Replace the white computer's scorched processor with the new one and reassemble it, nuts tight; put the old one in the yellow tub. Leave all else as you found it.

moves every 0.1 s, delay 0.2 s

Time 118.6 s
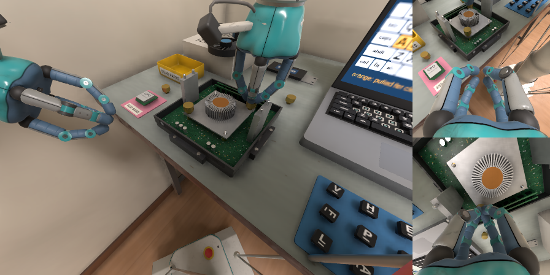C550 R521540309500600501532499595000t500495624i508500624m500506624r492500624e576442324 L459541293581558507547442433014t500514623i513500623m500486623r486500623e381512227 E479550

R501510500500440500500e492501501
R501510501500440500500e493502501
R500510501500440500500
R500510501500440500500
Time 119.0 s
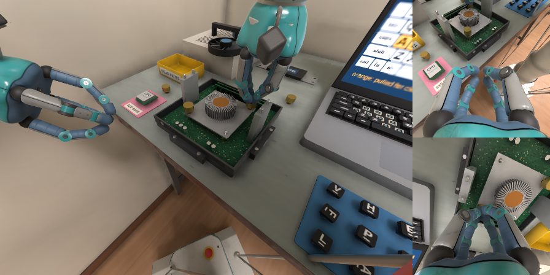C550 R521540309500600500447500585000t500495624i508500624m500506624r492500624e574440324 L459541293581558507547442433014t500514623i513500623m500486623r486500623e381512227 E479550

R500510501500440500500
R500510501500444500500e491501501
R499510501500464500500
hold
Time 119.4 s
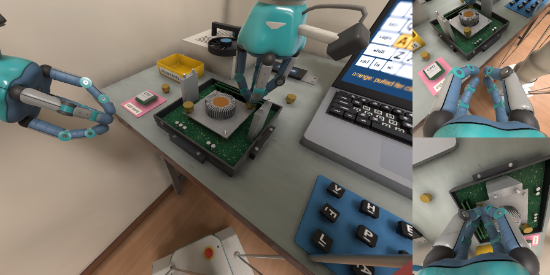C550 R521540309500600500401500513000t500495624i508500624m500506624r492500624e573438323 L459540293581558507547442433014t500514623i513500623m500486623r486500623e380512227 E479550

hold
hold
R500508501
R500506501499496500500
R500505500500475500500
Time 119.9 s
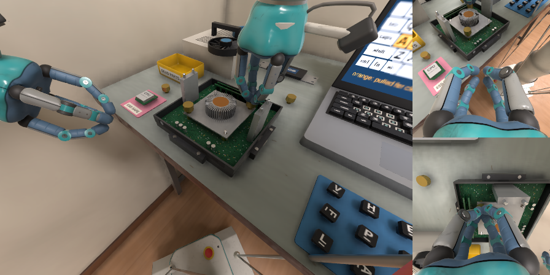C550 R521539309500600500400500492000t500495624i508500624m500506624r492500624e572437323 L459540293581558507547442433014t500514623i513500623m500486623r486500623e380512227 E479550

R500505500500454500500
R500505500500444500500e494500501
R500505500500441500500e493499500
R500505500500441500500e494500500
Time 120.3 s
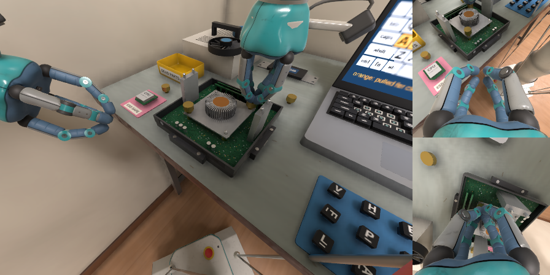C550 R521539308501600500414501448000t500495624i508500624m500506624r492500624e572436322 L459540293581558507547442433014t500514623i513500623m500486623r486500623e380511226 E479550

R500505499499441500500e495501501
R500505499499441500500e494501501
R500506499500442500500e494500501
R500506498500442500500e492500500
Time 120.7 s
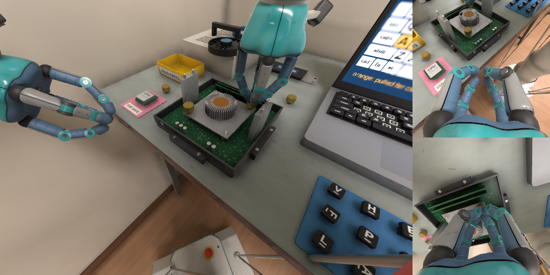C550 R522540309500600500485500401000t500495624i508500624m500506624r492500624e570434322 L459541293581558507547442433014t500514623i513500623m500486623r486500623e381512226 E479550

R500506498499441500500
R500506498499441500500
R501506498499441500500
R501506497500441499500e493500501
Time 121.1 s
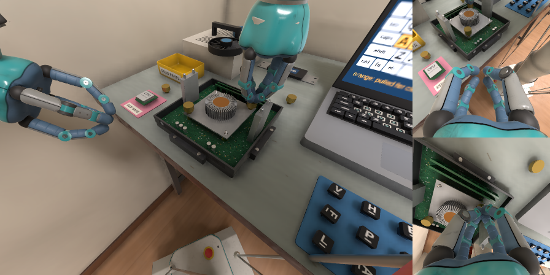C550 R521539309500600501566501425000t500495624i508500624m500506624r492500624e568432321 L459540293581558507547442433014t500514623i513500623m500486623r486500623e381512226 E479550

R501506497500445499500e490500500
R502506497499466500500e494502501 L500499500
R502506498499488500500e498504502
hold
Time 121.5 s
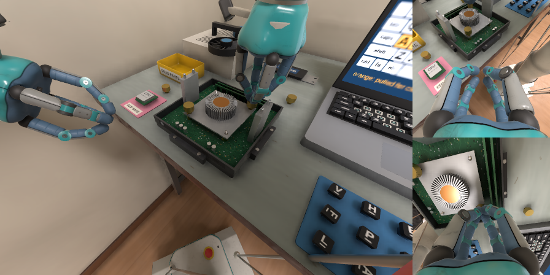C550 R521539309500600501600500496000t500495624i508500624m500506624r492500624e567431321 L459540293581558507547442433014t500514623i513500623m500486623r486500623e381512226 E479550

hold
R501500498
R501496499499504499500
R500495500499524500500
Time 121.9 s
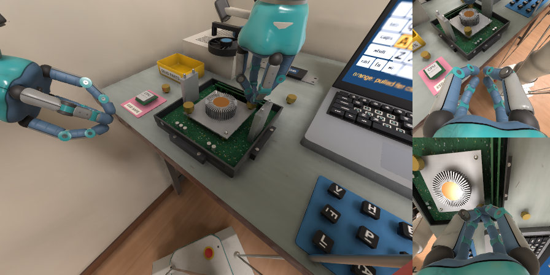C550 R521539309499600501600501500000t500495624i508500624m500506624r492500624e567431320 L459540293581558507547442433014t500514623i513500623m500486623r486500623e381511226 E479550

R500496500500547500500
R500498499500557500500e499500500
R500499499500559500500
R500499499500559500500
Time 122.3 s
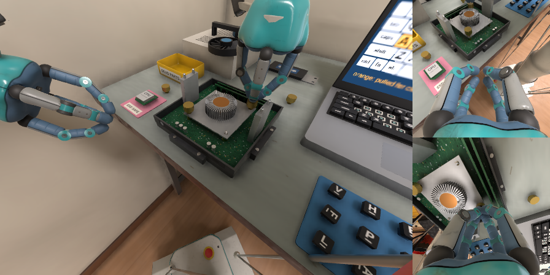C550 R521538309500600500589500454000t500495624i508500624m500506624r492500624e568431320 L459540293581558507547442433014t500514623i513500623m500486623r486500623e381511226 E479550

R500499499500559500500e501501501
R500499499500560500500
R500499499500560500500
R501499499500559500500e501501500
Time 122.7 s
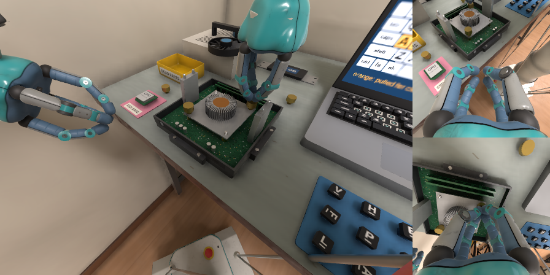C550 R521539309500600500521500402000t500495624i508500624m500506624r492500624e568431320 L459541293581558507547442433014t500514623i513500623m500486623r486500623e381512226 E479550

R501498500500559500500
R500498500500560500500t500506497
R500499499500560500500r508500496e500502501
R500499499500559500500i493500496
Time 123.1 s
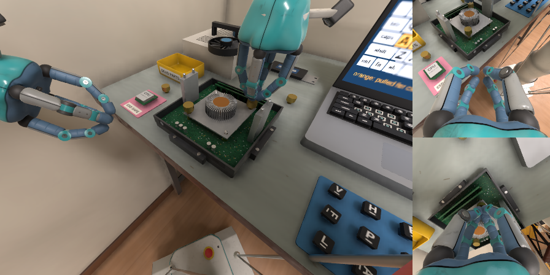C550 R521538309500600500436500423000t500495624i508500624m500506624r492500624e569431321 L459540293581558507547442433014t500514623i513500623m500486623r486500623e381511226 E479550

R500499499500559500500
R500499500500559500500e501502501
R501499500500559500500
R500499499500560500500t500505496r507500496e500500500
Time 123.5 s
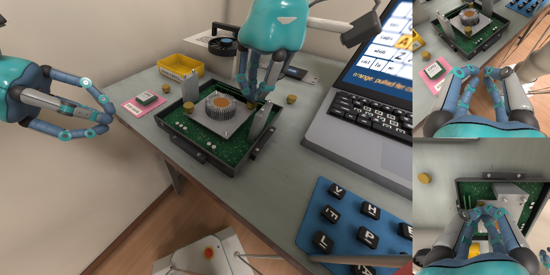C550 R521538308500600500400500501000t500495624i508500624m500506624r492500624e570433321 L459541293581558507547442433014t500514623i513500623m500486623r486500623e381511226 E479550

R500499499500560500500
R500499499500559500500
R501499499500559500500t500505497e503502501
R501499499500559500500
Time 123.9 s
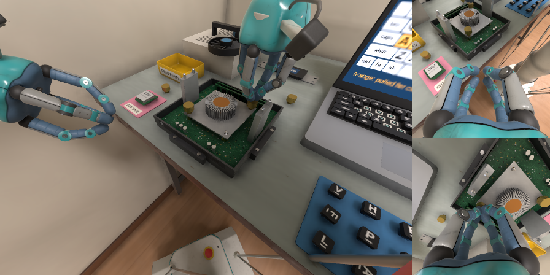C550 R521538309500600500439500579000t500495624i508500624m500506624r492500624e570433321 L459540293581558507547442433014t500514623i513500623m500486623r486500623e381511226 E479550

R500498499500560500500e502502501
R500499500500560501500
R500500500500555501500i494500496e502503501
R501505499500534500500
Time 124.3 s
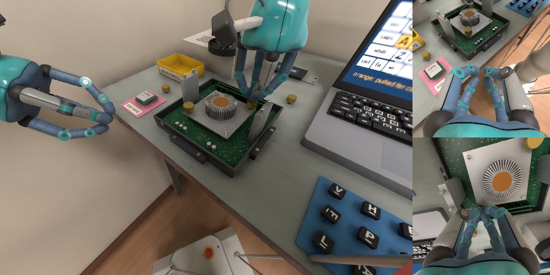C550 R521538308500600500524500597000t500494624i508500624m500506624r492500624e571434322 L459540293581558507547442433014t500514623i513500623m500486623r486500623e381512226 E479550

R500509499500508500500
R500507499500477500500i494500497
R500506499500453500500i493500497e494501501
R500506499500442500500e492500500
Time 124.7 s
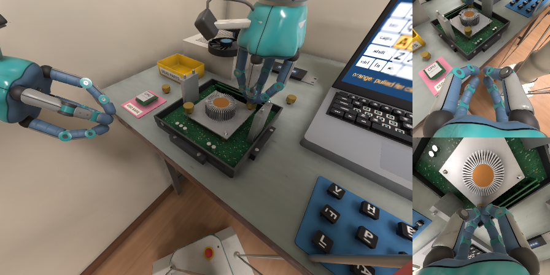C550 R521540309500600500556500583000t500495623i508500623m500506623r492500623e571436322 L459541293581558507547442433014t500514623i513500623m500486623r486500623e381512226 E479550

R500506499500439500500e493501500
R501506500499439500500t500506498e493500500
R501506500499440500500r508500497
R501506500500440500500i492500497
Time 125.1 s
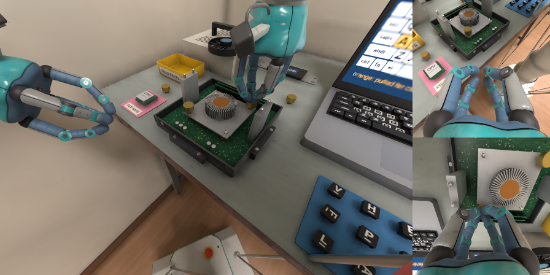C550 R521539309500600500475500597000t500495623i508500623m500506623r492500623e569434322 L459540293581558507547442433014t500514623i513500623m500486623r486500623e381512226 E479550

R501507500500439500500
R501507500500439500500e490501500
R501507500500439500500
R500507500500439500500e498508503
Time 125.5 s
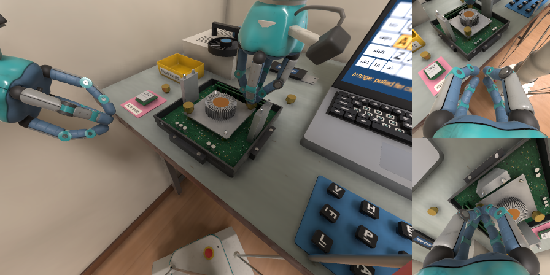C550 R521540309500600500409500541000t500495624i508500624m500506624r492500624e568433321 L459541293581558507547442433014t500514623i513500623m500486623r486500623e381512226 E479550

R500507501500439500500e504512505
R500507501500439500500
R500507501500439500500
R500507501500439500500
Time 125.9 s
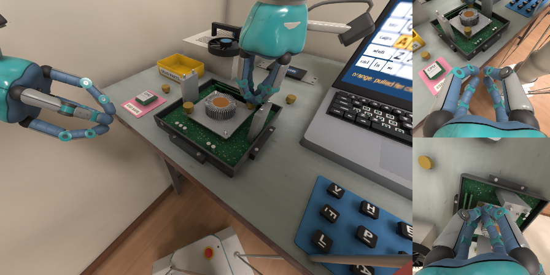C550 R521540309500600500411500454000t500495624i508500624m500506624r492500624e568433321 L459541293581558507547442433014t500514623i513500623m500486623r486500623e380512226 E479550

R500507501500440500500e491501500
R500507501500440500500e491500500
R499507500500439500500e499508503
R499507500500439500500e504513505
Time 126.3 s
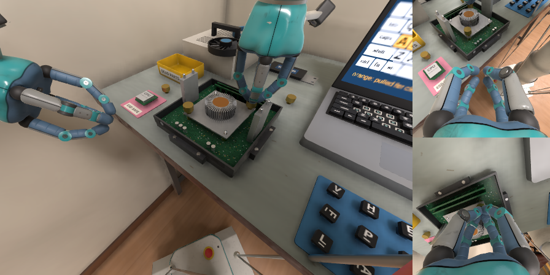C550 R521539309500600500480500402000t500495624i508500624m500506624r492500624e567432321 L459540293581558507547442433014t500514623i513500623m500486623r486500623e381512226 E479550

R499507500499439500500e500509504
R499507500499439500500e495504502
R499507500499439500500e493501501
R500507500500439500500e493502501
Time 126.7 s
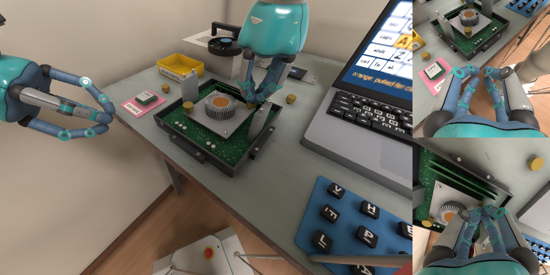C550 R521539309501600500564500423000t500495624i508500624m500506624r492500624e568433321 L459540293581558507547442433014t500514623i513500623m500486623r486500623e380512226 E479550

R500507500500443500500e494503501
R500507500499464500500e496505502
R500507500499487500500e496506502
hold
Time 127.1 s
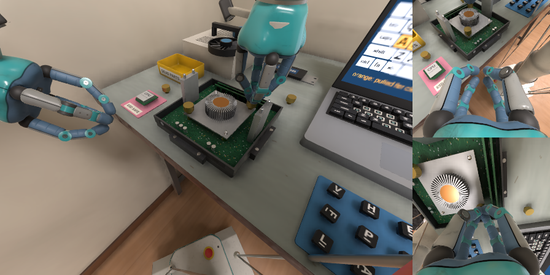C550 R521539309500600501600500495000t500495624i508500624m500506624r492500624e567431321 L459541293581558507547442433014t500514623i513500623m500486623r486500623e381511226 E479550

hold
R500502499
R500497499500503500500
R500496499500524500500
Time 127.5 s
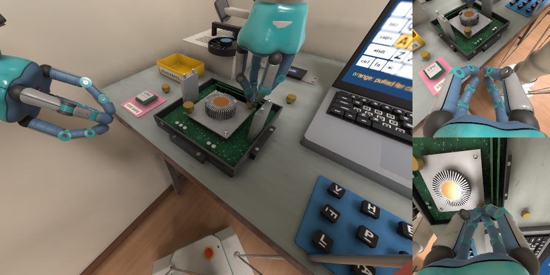C550 R521539309500600500600500500000t500495624i508500624m500506624r492500624e567431321 L459540293581558507547442433014t500514623i513500623m500486623r486500623e381511226 E479550

R500496499500546500500t500506497e502500500
R501498499500557501500e501500500
R501499500500559500500
R500499499500559500500r509500496
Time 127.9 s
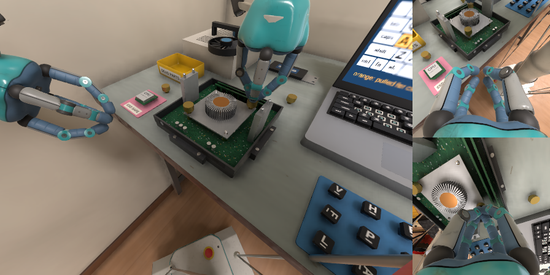C550 R521538309500600500589500455000t500495624i508500624m500506624r492500624e568431320 L459540293581558507547442433014t500514623i513500623m500486623r486500623e381511226 E479550

R500499499500559500500e501502501
R500499499500559500500
R500499500500560500500
R500499500500560500500e500500500
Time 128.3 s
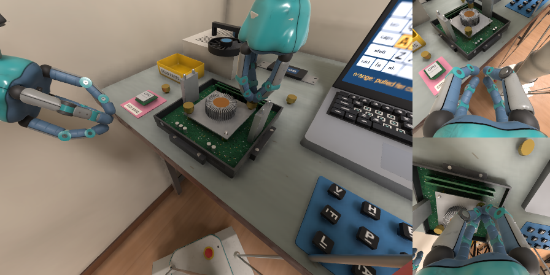C550 R521539308500600500521500402000t500495624i508500624m500506624r492500625e568431321 L459541293581558507547442433014t500514623i513500623m500486623r486500623e381511226 E479550

R500499499500559500500
R500498499500559500500r508500496
R501498499500559500500
R501499499500560500500e501502501
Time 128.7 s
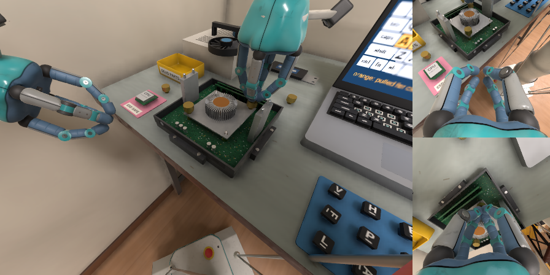C550 R521538308500600500437500423000t500495624i508500624m500506624r492500625e569432321 L459540293581558507547442433014t500514623i513500623m500486623r486500623e381511226 E479550

R500500499500560500500
R500499500500559500500r507500496
R501499500500559500500t500505497i493500496e501502500
R500499499500560500500
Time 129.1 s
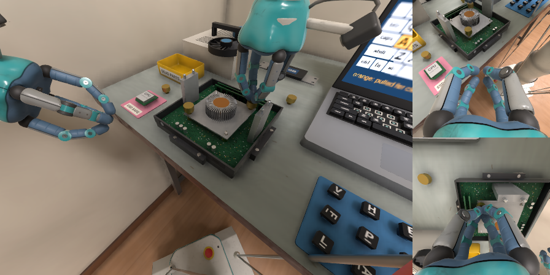C550 R521539308500600500400500502000t500495624i508500624m500506624r492500625e570433321 L459541293581558507547442433014t500514623i513500623m500486623r486500623e381511226 E479550

R499498499500559500500
R500498499500559500500e502502501
R501499500500560500500
R501499499500560500500e502502501
